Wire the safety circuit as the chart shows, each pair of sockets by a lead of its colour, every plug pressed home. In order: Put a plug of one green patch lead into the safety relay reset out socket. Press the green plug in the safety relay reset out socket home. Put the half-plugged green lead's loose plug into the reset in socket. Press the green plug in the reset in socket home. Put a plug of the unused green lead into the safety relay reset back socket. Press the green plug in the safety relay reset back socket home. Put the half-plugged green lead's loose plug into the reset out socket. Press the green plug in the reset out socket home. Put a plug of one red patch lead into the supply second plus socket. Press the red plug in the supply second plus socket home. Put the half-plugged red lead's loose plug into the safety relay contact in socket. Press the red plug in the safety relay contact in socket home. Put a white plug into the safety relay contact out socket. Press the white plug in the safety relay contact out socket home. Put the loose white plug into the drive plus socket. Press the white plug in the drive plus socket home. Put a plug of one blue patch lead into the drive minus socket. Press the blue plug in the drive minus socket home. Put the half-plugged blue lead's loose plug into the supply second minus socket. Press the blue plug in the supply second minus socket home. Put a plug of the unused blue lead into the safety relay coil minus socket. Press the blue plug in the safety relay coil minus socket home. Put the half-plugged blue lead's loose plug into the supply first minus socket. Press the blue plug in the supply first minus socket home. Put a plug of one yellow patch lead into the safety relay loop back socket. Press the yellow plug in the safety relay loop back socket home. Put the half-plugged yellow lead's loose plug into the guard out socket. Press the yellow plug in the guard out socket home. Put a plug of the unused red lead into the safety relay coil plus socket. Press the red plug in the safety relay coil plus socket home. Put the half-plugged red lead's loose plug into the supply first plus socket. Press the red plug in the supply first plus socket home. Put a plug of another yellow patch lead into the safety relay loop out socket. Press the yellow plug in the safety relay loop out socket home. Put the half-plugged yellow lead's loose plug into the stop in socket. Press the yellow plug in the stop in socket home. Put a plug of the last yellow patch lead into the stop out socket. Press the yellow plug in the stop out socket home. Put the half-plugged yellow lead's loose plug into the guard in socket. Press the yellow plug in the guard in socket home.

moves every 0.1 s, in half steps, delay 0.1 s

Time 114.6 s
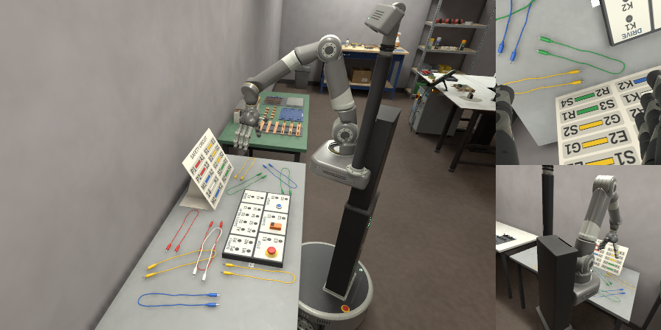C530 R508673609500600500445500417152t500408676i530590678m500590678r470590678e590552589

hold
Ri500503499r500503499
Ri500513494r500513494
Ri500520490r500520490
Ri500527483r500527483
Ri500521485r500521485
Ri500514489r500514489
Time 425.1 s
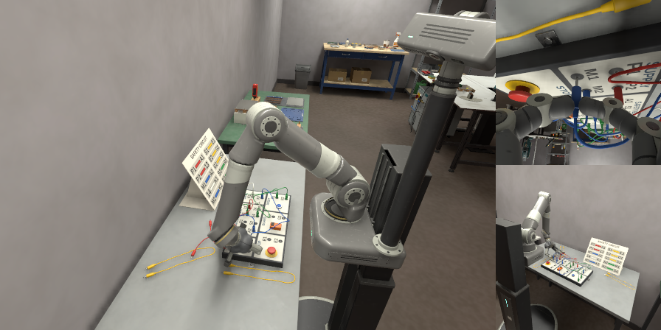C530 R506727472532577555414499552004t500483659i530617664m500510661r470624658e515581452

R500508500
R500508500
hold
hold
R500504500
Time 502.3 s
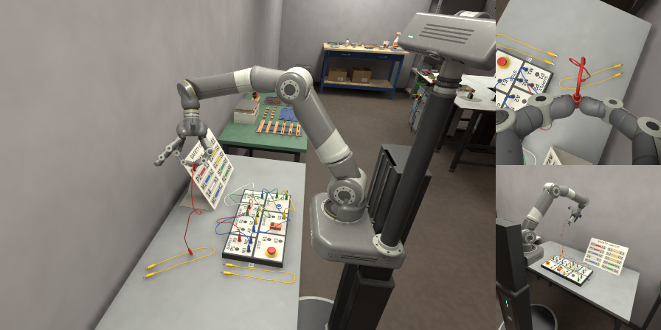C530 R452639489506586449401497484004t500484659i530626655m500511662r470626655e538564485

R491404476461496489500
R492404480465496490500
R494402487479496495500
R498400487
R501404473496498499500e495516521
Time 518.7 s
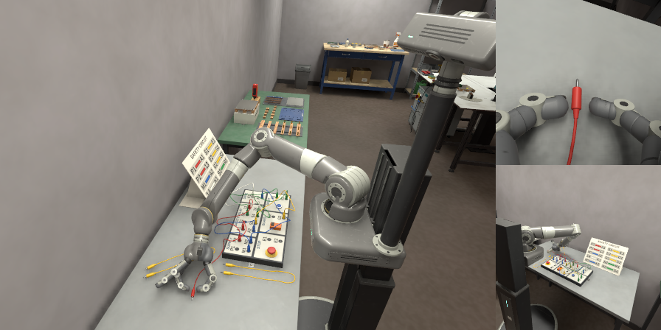C530 R455740427490561421401485501022t500477658i530623659m500522661r470625657e522637530

hold
hold
Rt500504500i500502498m500494499
hold
hold
R497504501t500503500m500495500
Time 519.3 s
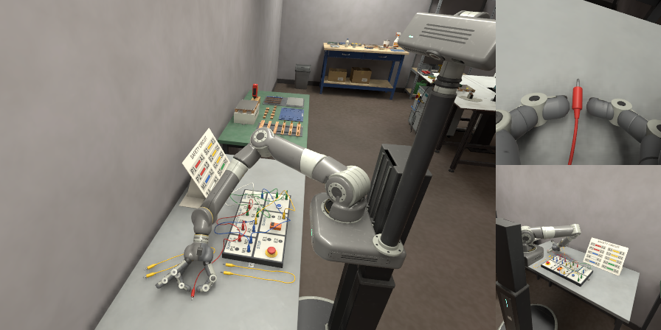C530 R455740427491561421401486501015t500479658i530622659m500517660r470625657e521636530

Rt500503500m500496500
Rt500504500m500495500
Rt500504500m500495500
Rt500504500m500495500
Rt500504500m500501500
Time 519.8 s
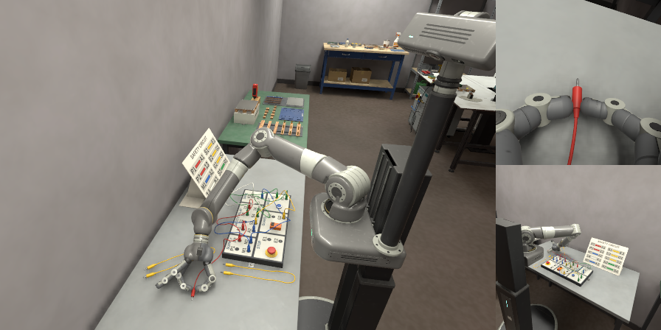C530 R455740427491561421401486501006t500482658i530622660m500512660r470625657e521637530

Rt500507495i500501499m500487492r500498502
Rt500515490i500498502m500474482r500495505
Rt500521484i500494505m500465471r500491508
R500500500i500492506r500491507
R500494500t500523484i500491506m500464471
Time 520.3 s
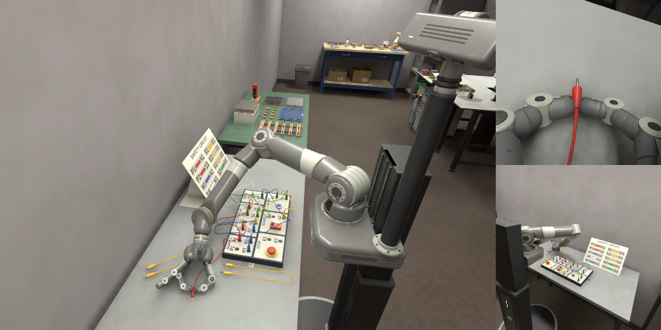C530 R455740428490561421401485501005t500484658i530619662m500511660r470622659e521637530

R503482499i500493505r500492506
R502468501t500523483i500492505m500464470r500492506
R499460502t500523484i500492505m500466472r500492505
R500456500t500520486i500492505m500470476r500492505
R501466498t500517489i500492505m500474481r500492505
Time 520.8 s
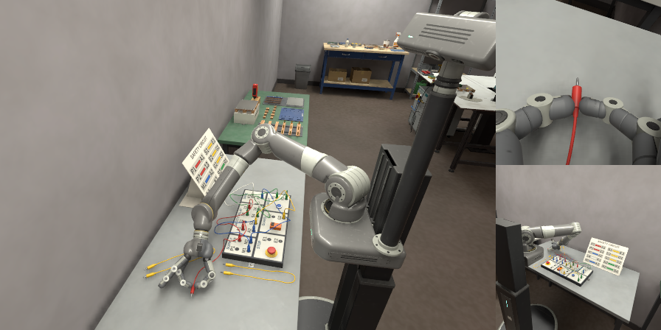C530 R455734428490561422401485501004t500483659i530606671m500511661r470611668e523632531

R500484500t500513492i500492504m500479486r500492505
Rt500512492i500497501m500481487r500492505
Rr500494503
Ri500499500r500497501
Ri500515491r500517489
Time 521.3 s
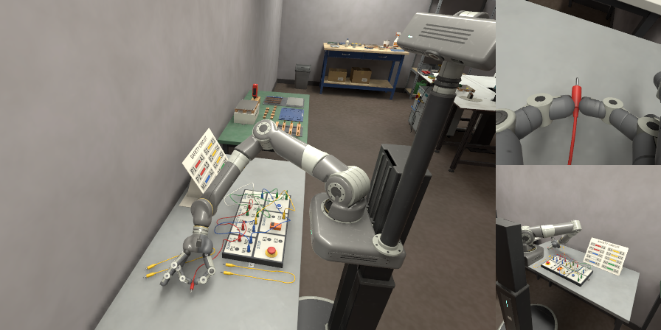C530 R455730428490561421401485501004t500483659i530598675m500511661r470599675e523628531

Ri500521486r500521486
Ri500521486r500521486
Ri500517487r500515488
hold
hold
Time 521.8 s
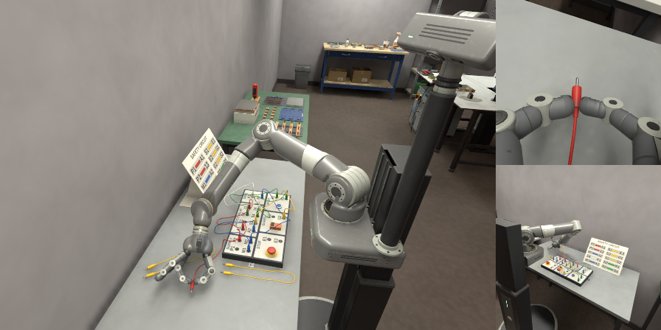C530 R455730428490561421401485501004t500483659i530621660m500511661r470623659e523628531

hold
Rr500504496
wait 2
R502480501509506499500
R502458501520514498500
R506444502527518496500e505376455
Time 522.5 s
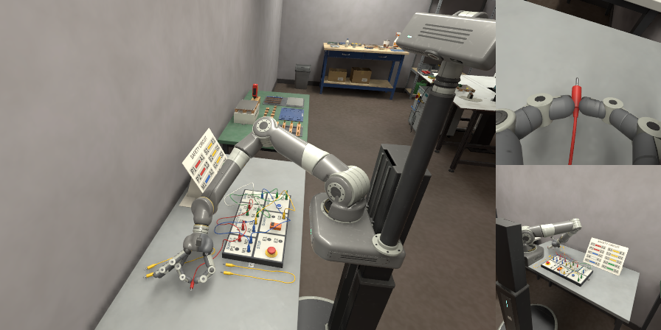C530 R455727428488565425401486504004t500483659i530626656m500511661r470623659e524624530

R511442506529520495500e511370442
R511444510527520494500e516372434
R515450513528518492500e519382424
R518454515528518491500e524386411
R519454519527518490500e529392400
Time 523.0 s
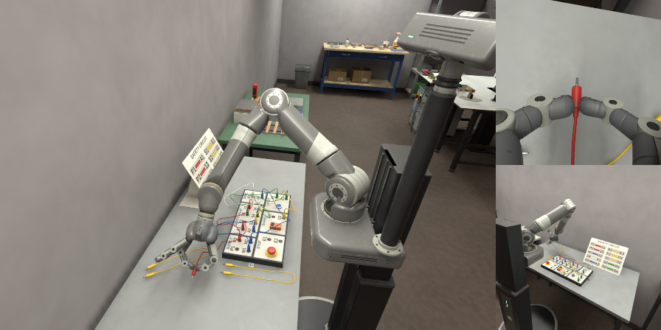C530 R458712431480583448402488519004t500483659i530626656m500511661r470623659e527590514

R523456525527518490500
R526460530529518489500
R529464533530520487500
R530466535530520487500
R533472539528518484500
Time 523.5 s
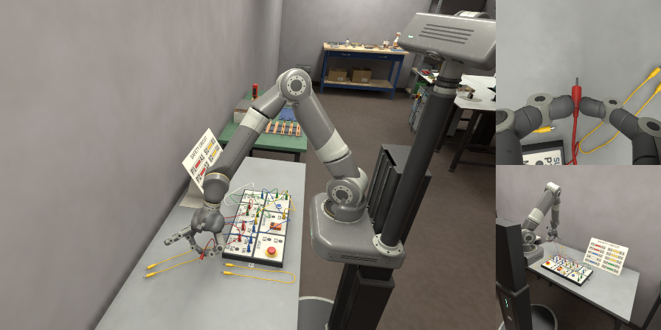C530 R465701440481595475407491535004t500483659i530626656m500511661r470623659e538564486

R535478541529518482500
R534482543529520482500
R535486541529520482500
R536492544528518480500
R535498546527518477500
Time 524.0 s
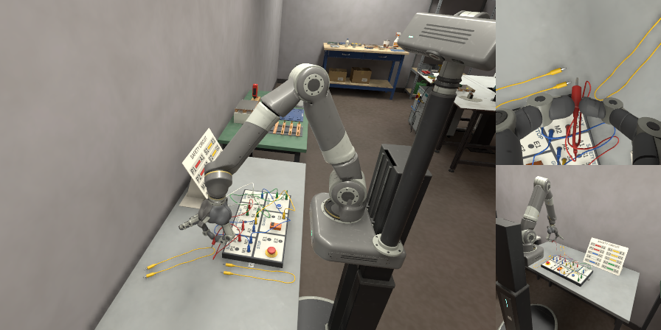C530 R475696452494600502414494550004t500483659i530626656m500511661r470623659e546556469

R535504548527518477500
R535510546527518477500
R536516544525518475500
R536522544525520475500
R532530542523518474500
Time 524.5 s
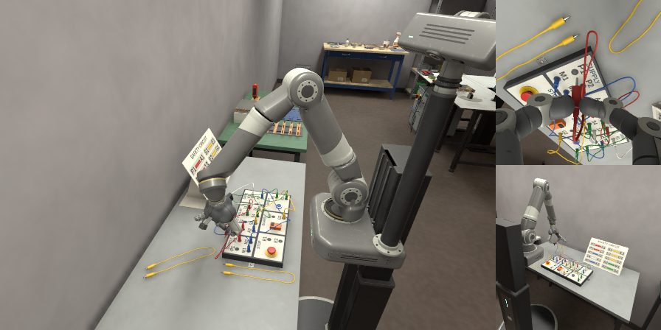C530 R486698466520594526425497566004t500483659i530626656m500511661r470623659e538560463

R529536539522518473500
R526544534522518472500e426556494
R519554525522516472500e420570492
R511564516518514477500
R504570508511510485500
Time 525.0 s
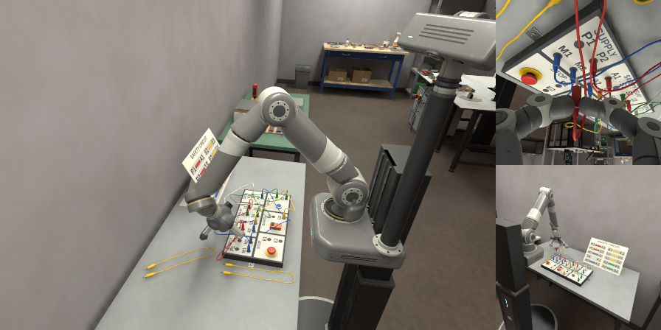C530 R493710474545581537435501576004t500483659i530626656m500511661r470623659e522572461

R501568503505506491500
R502558501
R502538501
hold
R500502500
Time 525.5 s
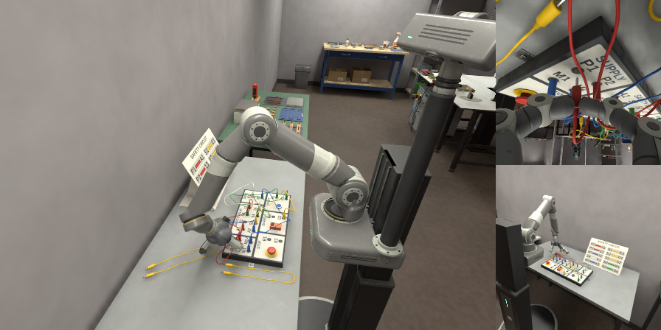C530 R493724475551577539439501579004t500483659i530626656m500511661r470623659e510587459

hold
hold
R501500496502498501500
R501502496504498501500
R501506498
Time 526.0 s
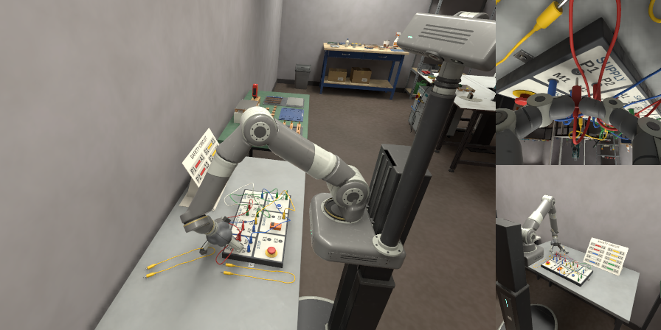C530 R493724474550577540438500578004t500483659i530626656m500511661r470623659e510587459

R500510500
R500508500
R500506500
R497502503
R494500506
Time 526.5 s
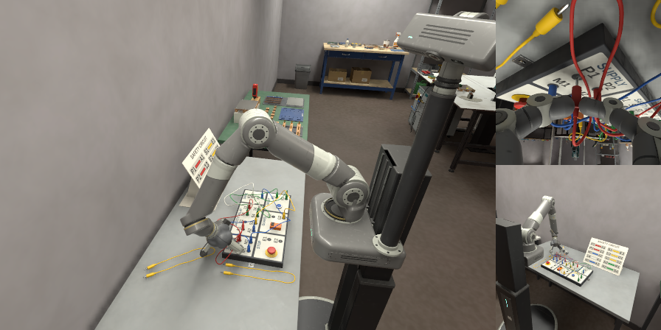C530 R493726474550577540438500578004t500483659i530626656m500511661r470623659e509589458

R492500506
R492500506
R490498505
R491498508
R499498504
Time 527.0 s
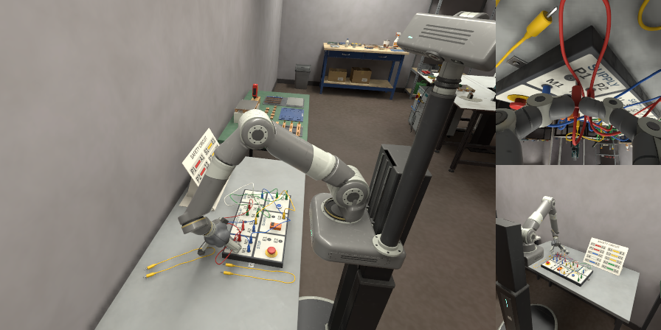C530 R491726476550577540438500578004t500483659i530626656m500511661r470623659e508590458

R506496496
R511492491
R516490491
hold
hold
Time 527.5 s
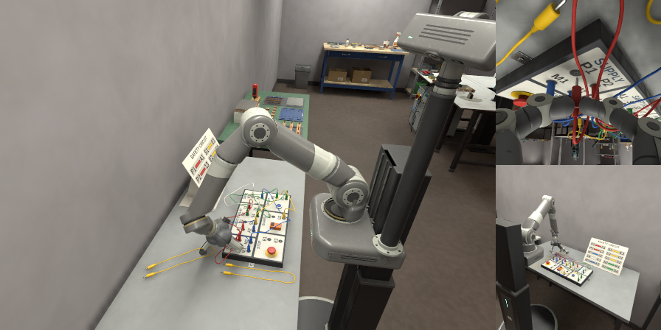C530 R493724475550577540438500578004t500483659i530626656m500511661r470623659e510588458

R500500500
hold
hold
R501502498
R501506498
R500508500
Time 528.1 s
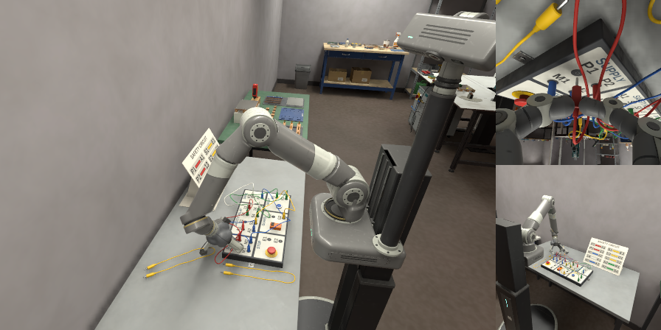C530 R493725474550577540438500578004t500483659i530626656m500511661r470623659e510588458

R502510501
R502510501
R500510500
R498510499
R500510500
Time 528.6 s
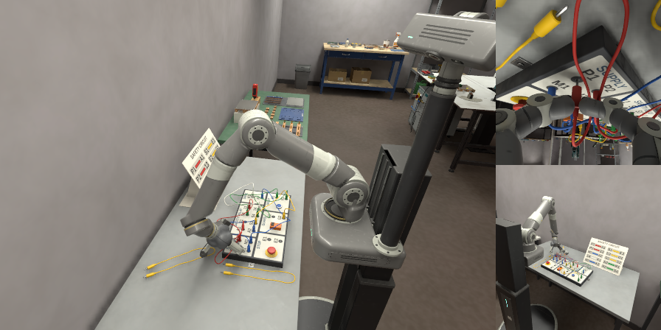C530 R493728474550577540438500578004t500483659i530626656m500511661r470623659e508590458

hold
hold
hold
R500506500
R501508498
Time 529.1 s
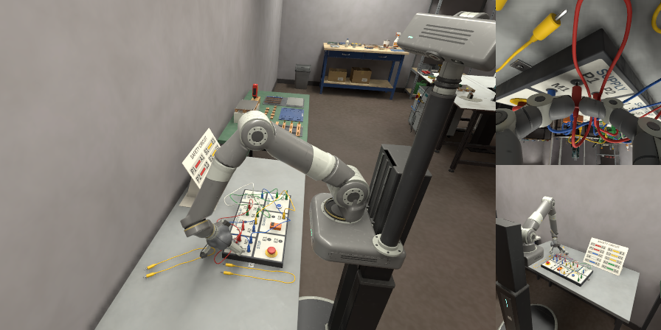C530 R493728474550577540438500578004t500483659i530626656m500511661r470623659e508590458

hold
hold
hold
Rt500495499i500499501m500509499r500503497
Rt500494499m500511499
Rt500493500m500512500
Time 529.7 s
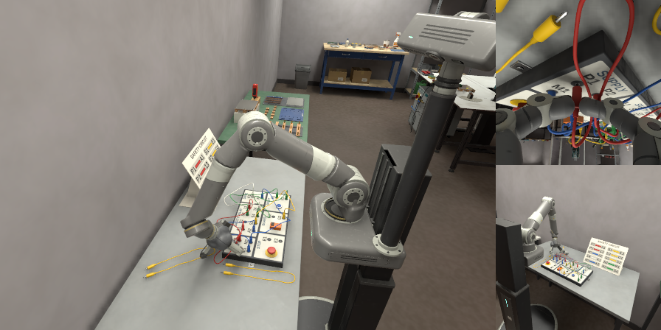C530 R493729474550577540438500578005t500483658i530626656m500511660r470623659e508591457

Rt500497501m500505501
Rm500500501
Rt500501500m500498500
R501498503494498506500m500498500
R503492503485498518500
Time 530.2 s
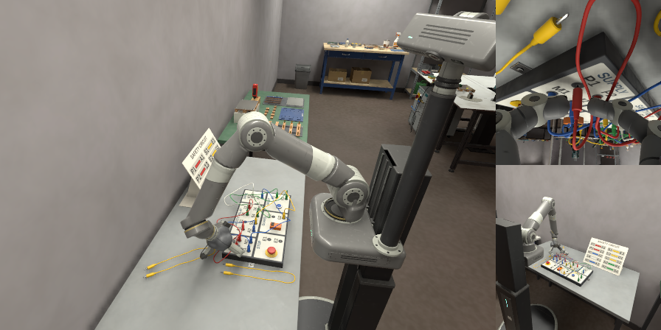C530 R493729474549577540437500578019t500478658i530625657m500520660r470623659e507591457

R505488504480500527500
R505488504478502528500e548440552
R504490506476500528500e550446553
R504492506476500528500e552450547
R507490504478500528500
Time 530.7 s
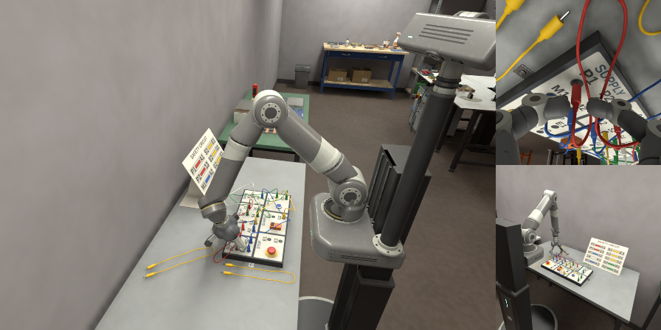C530 R494727475528593523437500578017t500479658i530625657m500519660r470623659e518577468

R507490504478500528500
R503494503482502521500
R501498503490502509500
hold
hold
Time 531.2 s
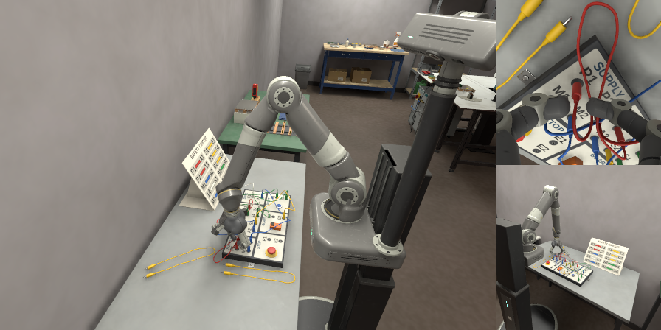C530 R494726475511599509437500578017t500479658i530625657m500519660r470623659e529568477

hold
Rt500504500m500495500r500502498
hold
Rt500504500m500495500
Rt500504500m500495500
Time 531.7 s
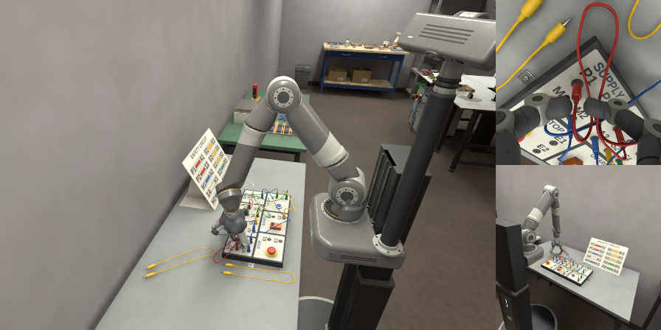C530 R494726475511599509438500578010t500482658i530625657m500515660r470622660e529568477

Rm500495500
Rt500504500m500495500
Rt500504500m500495500
Rt500499500m500499500
Rt500507496i500498502m500488493r500501499
